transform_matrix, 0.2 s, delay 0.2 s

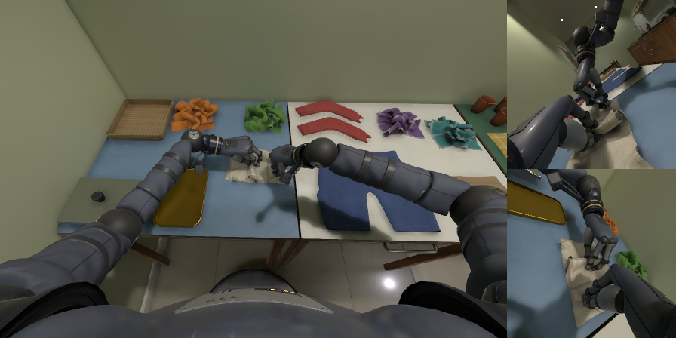R 484 -82 28, 0 0 -100, 74 67 -1, 0, tips 15 41 126, 24 47 125, 8 51 128, -10 40 59, -21 40 54. L 525 -10 23, 0 -57 -82, 0 82 -57, 0, tips 14 -35 125, 23 -47 125, 6 -52 126, -10 -42 56, -22 -42 51. Base. Head 0 57. Camera 120 0 616, 54 0 -84, 0 -100 0
right matrix: -0.669 0.743 -0.005 0.484 0.743 0.669 -0.003 -0.082 0.001 -0.005 -1.000 0.028; gripper: 0.000; thumb: 0.015 0.041 0.126; index: 0.024 0.047 0.125; middle: 0.008 0.051 0.128; ring: -0.010 0.040 0.059; little: -0.021 0.040 0.054
left matrix: -1.000 0.001 -0.003 0.525 0.003 0.819 -0.574 -0.010 0.002 -0.574 -0.819 0.023; gripper: 0.000; thumb: 0.014 -0.035 0.125; index: 0.023 -0.047 0.125; middle: 0.006 -0.052 0.126; ring: -0.010 -0.042 0.056; little: -0.022 -0.042 0.051
base: 0.000 0.000 0.000
head: -0.001 1.000

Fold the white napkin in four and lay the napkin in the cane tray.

right matrix: -0.670 0.742 -0.005 0.483 0.742 0.670 -0.003 -0.082 0.001 -0.006 -1.000 0.032; thumb: 0.016 0.055 0.122; index: 0.023 0.044 0.124; middle: 0.006 0.043 0.123; ring: -0.011 0.042 0.057; little: -0.021 0.041 0.052
left matrix: -1.000 0.000 -0.004 0.526 0.002 0.819 -0.574 -0.010 0.003 -0.574 -0.819 0.022; thumb: 0.016 -0.051 0.120; index: 0.022 -0.042 0.122; middle: 0.006 -0.046 0.123; little: -0.021 -0.041 0.051
